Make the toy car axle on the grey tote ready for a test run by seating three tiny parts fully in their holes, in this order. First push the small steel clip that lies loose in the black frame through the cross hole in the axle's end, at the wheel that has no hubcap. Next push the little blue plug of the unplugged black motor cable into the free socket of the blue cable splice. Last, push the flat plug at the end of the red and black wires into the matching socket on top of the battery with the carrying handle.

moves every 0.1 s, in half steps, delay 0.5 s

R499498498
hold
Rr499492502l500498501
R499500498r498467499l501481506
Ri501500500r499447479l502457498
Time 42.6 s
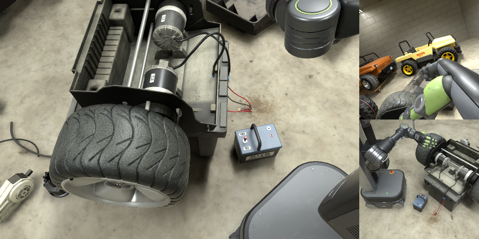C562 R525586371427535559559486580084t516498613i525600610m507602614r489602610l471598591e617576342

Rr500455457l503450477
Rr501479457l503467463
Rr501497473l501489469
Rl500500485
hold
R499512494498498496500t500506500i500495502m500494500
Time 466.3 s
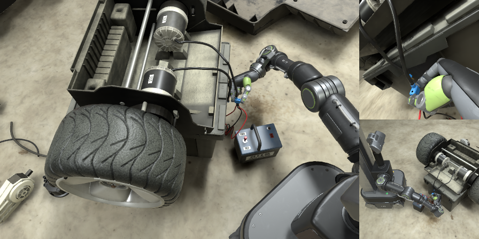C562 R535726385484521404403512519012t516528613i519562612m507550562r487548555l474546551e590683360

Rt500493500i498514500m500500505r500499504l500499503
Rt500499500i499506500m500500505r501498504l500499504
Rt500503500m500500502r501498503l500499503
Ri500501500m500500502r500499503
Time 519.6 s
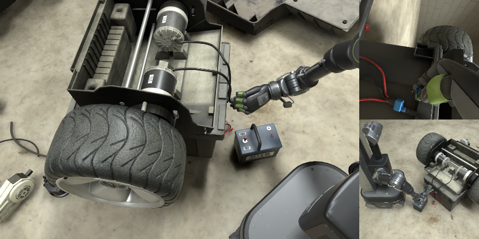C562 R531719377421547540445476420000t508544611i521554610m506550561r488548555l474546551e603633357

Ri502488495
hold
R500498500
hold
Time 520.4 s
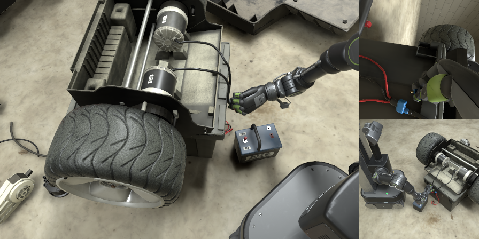C562 R529720377421547540445476420000t509542613i525552610m506550561r488548555l474546551e602634357

R503500480504482504500i495496498m500500502r500499501
R504500473505476506500t507509498r500499502l500499502
R504500469505472506500t506509498m500500502
R503500467508472507500
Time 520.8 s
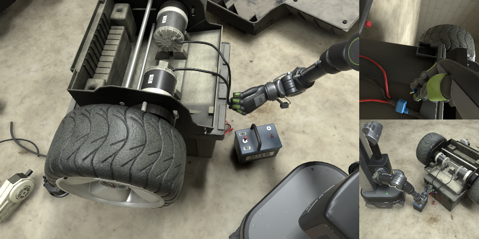C562 R529720377421547539446476419000t510543613i527552610m506550561r488548555l474546551e602634357

R501500466507478505500
R496500462
R494498458i501491497
R494498458t505510498
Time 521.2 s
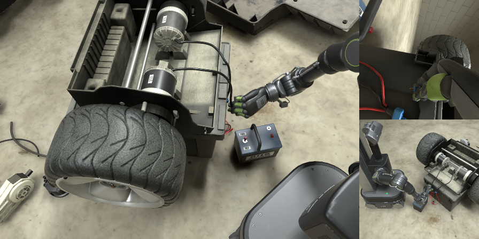C562 R529720373415543530458477412000t511542613i521556611m506550563r488547557l474545552e601635358

R492498471i501490497
R488498490t506511497
R487498509m500500499
R486500516t506511497i502490496r500500499
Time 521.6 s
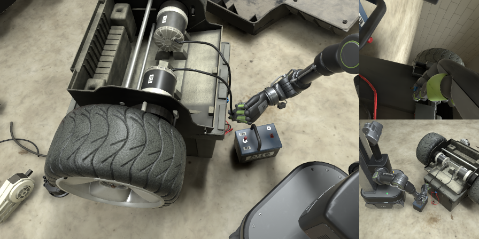C562 R529721364410539521469479407000t511542613i520557611m506550564r488547557l474545553e599635357

R489500514l500501499
R495498507
Rt505511497
R500498500i501490496m500500499
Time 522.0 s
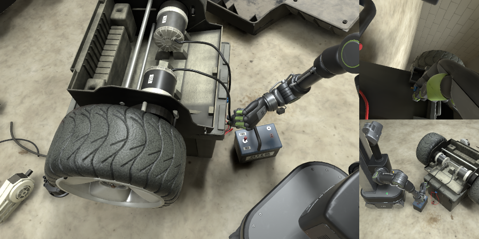C562 R527720361411539521469479407000t511541613i520556611m506550564r488547557l474545553e598635357

hold
Rt505512497i501489496
Rr500501499
Rm500500499
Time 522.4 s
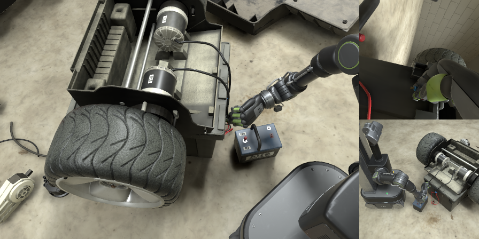C562 R525720363410539521469479407000t512542613i521556611m506550563r488547556l474545552e597636357

R502500499t506513496l500500499
Rt506514496
hold
Ri502488495
